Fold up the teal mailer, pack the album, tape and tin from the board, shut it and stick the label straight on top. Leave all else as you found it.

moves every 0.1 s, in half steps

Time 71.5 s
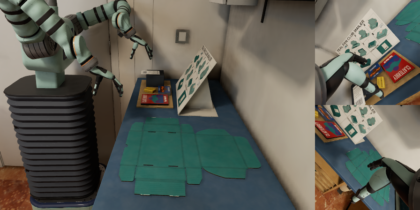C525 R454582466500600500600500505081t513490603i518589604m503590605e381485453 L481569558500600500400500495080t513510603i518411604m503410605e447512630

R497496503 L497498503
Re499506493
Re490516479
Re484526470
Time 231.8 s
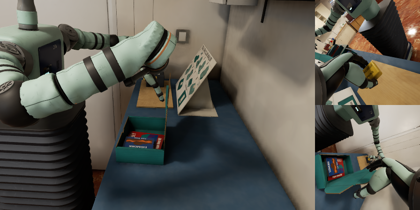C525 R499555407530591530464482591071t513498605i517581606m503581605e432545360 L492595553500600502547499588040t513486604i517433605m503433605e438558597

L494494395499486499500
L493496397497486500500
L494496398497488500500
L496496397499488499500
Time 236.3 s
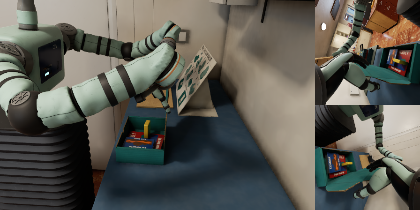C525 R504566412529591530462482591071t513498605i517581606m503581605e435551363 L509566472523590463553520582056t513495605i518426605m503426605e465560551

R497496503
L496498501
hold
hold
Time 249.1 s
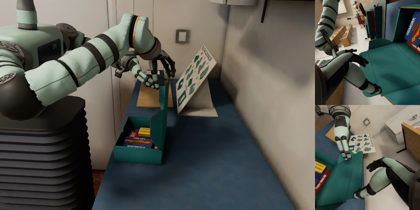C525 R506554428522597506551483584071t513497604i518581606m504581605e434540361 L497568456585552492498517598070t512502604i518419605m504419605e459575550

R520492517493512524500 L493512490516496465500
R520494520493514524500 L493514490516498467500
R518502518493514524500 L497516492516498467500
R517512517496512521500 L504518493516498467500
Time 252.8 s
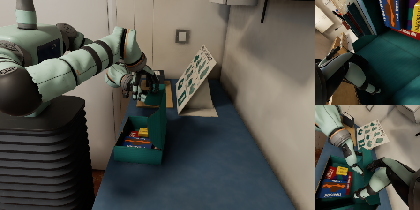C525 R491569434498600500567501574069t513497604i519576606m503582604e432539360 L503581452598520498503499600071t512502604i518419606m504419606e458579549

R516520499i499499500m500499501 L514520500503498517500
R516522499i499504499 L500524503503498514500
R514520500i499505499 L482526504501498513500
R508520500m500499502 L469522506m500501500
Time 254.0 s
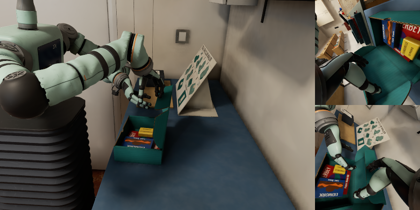C525 R495571434497600500566502575070t513498604i518580605m504580606e434541362 L491585458590543498501503600071t513502604i518419606m503419605e455582552

R507466501 L473460535489496534500
R508466500 L487462530489496534500
R508468497 L497462525489496537500
R508466494501498499500 L503462523489496537500
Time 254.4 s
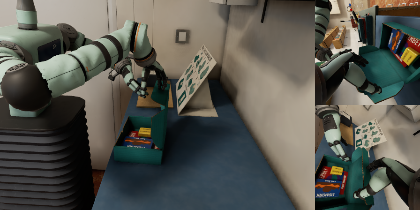C525 R497564433497600500566502575071t513498604i518580605m503582606e436537363 L489578464575566495497511599071t513502604i518419606m503419605e457578556

R507468490504498499500m500499499 L506462523487496535500
R508476483506496497500 L507460524489496534500
R511484475508494497500 L508462523489496534500
R510492470511494497500 L510464521489496534500
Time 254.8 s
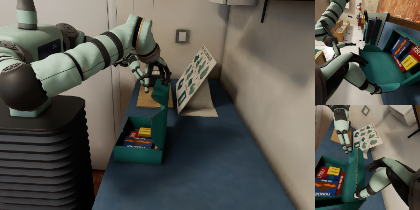C525 R500560429499600505564497577070t513498604i518580605m503580605e435537362 L490571468556582491490518598071t513502604i518419606m503419605e459570560

R510498470511492497500 L513464521487496535500
R510500470511492497500 L514464520487496535500
R510498470511494497500 L518468518489496534500
R510498470511494497500 L527472516489496534500
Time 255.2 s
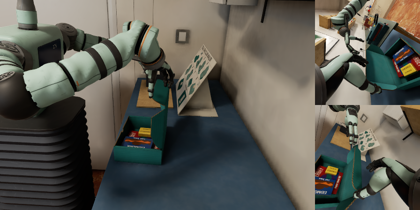C525 R503560422500599514559489580070t513498604i518580605m503580605e432540359 L494564472533593485482522596071t513502604i518419606m503419605e461563564

R509498472511492497500 L538476510489496534500
R509498472511492497500 L554480503489496534500
R510500470511494497500 L566486496487496535500
R510500470510494499500 L574488492489496534500
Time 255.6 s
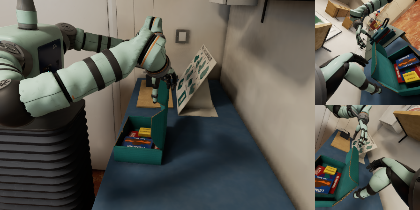C525 R505561415501597523554480582070t513498604i518580605m503580605e430544358 L506561472507597477473524593071t513502604i518419606m503419605e463559560

R509498472508494497500 L572490490489496531500
R504498484506496497500 L542494494493498518500
L511496500
hold
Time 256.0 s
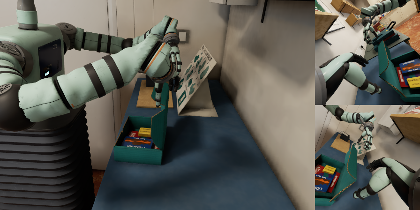C525 R507561412502596527552476582070t513498604i518580605m503580605e430546358 L514560470495596473469524592071t513502604i518419606m503419605e466555552

hold
hold
hold
L499500501
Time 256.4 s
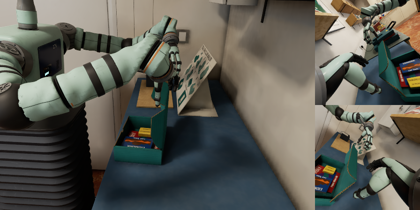C525 R506561412502596526552477582070t513498604i518580605m503580605e430546358 L514560470496596473469524592071t513502604i518419606m503419605e466555553

L499500501
hold
hold
R499524510 L496526496
R500552517 L496554487
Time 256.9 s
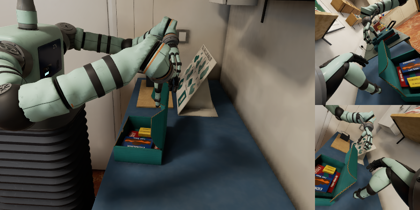C525 R506563413501596526552477582070t513498604i518580605m503580605e430547358 L513563470496596473469524592071t513502604i518419606m503419605e465557552

R501562521 L496562482
R499560521 L494560483500498500500
R484546527500504500500 L479546482499494499500
R470528533500508497500 L463528480499492496500e487538501
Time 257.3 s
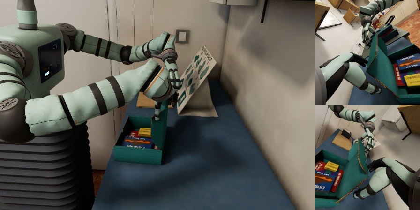C525 R506576418502596526553477582070t513497604i518580605m503580605e429554358 L512576465497596473467525591071t513502604i518419606m503419605e463565551

R458516534500510492500 L449516483500490492500
R448512532499512487500 L441514486499488487500
R445516532499508482500t501502501e456498476 L439518484496492482500t501498501
R445524532497500477500t502503501 L439524484496500479500
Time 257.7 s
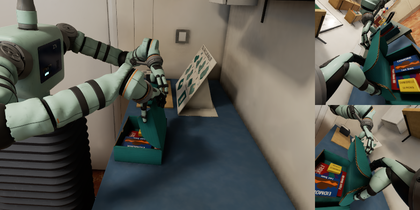C525 R496580424513596525557472578073t511495604i518580605m503580605e420554353 L501580461508596472463529588073t511505604i518419606m503419605e459573555

R445530524497496475500t503505501 L442532493497504475500t503496501
R446538514497496475500 L445538501496504473500t504495501
R450542507496496473500t504506501 L449542508496504473500t504494501
R456546501496498473500t504506501 L456548513499504473500t505494501
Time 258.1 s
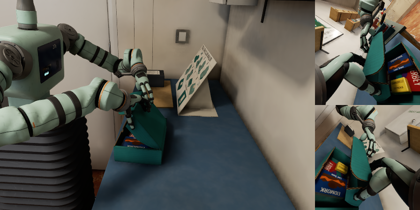C525 R485588427531592522548464580072t511496604i518580605m503580605e408556349 L490588461526591469472538588073t511504604i518419606m503419605e451585559

R460550497496498473500t504506501 L463552517499502473500
R466550494497496475500t504506501 L470550516497502475500t505495501
R480530497499498484500t504505501 L482532510499502484500
R492506497t504504501
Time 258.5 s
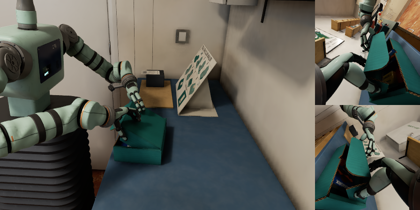C525 R479597426546586521540458582069t512499604i518580605m503580605e398562348 L484598463541585467481543588069t513501605i518419606m503419605e441595564

R486482486501506501500t504503501
R476462476506512506500 L500500503500500500500t503498501
R475458486507518513500t501500500
R479466501508524520500t498497499 Lt501499500
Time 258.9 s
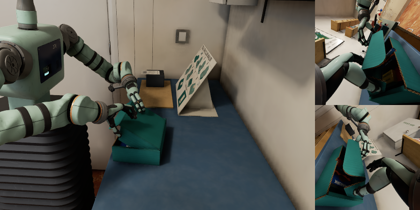C525 R475592423544588521548458577066t516502605i518580605m503580605e393555346 L484598464541585467481543588069t514500605i518418605m503419605e441595564

R484472513508526525500t497496499 Li500501500
R490478518508524528500 Lt501500500
R492480520508524528500
R489480520507524527500
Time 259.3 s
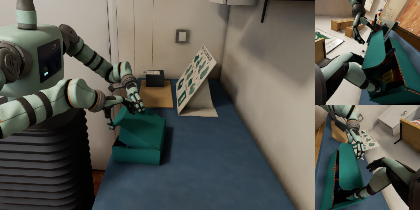C525 R472587426529594520569465563070t513498604i518580605m503581605e396557346 L484598464541585467481543588070t514501605i517419605m503419605e441595564

R487482521507524527500 Lt500501500i501502500
R491488525508524528500
R500500534508524528500
R507512544507524527500 Lt499500499
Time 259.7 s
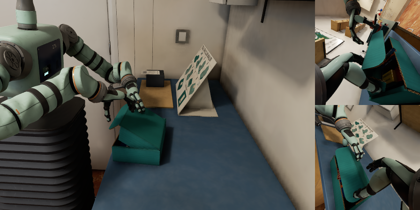C525 R471586431513597521586478547070t513498604i518580605m503581605e406558349 L484598464541585468481543588070t514502605i518419605m503419605e441595564

R516524552507524527500
R520528557508522525500
R511518540504514516500
hold
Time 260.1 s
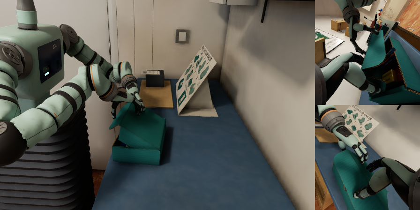C525 R474592442499597525594493532070t513498604i518580605m503581605e421566357 L484598464541585467481543588070t513502604i518419605m503419605e440595564

hold
hold
Li500502501
hold
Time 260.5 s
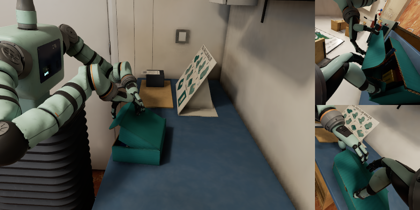C525 R474592442499597525594492532070t513498604i518580605m503581605e421566357 L484598464541585467481543588070t513502604i518419605m503419605e440595564

R500498500 Li500502501
hold
hold
hold
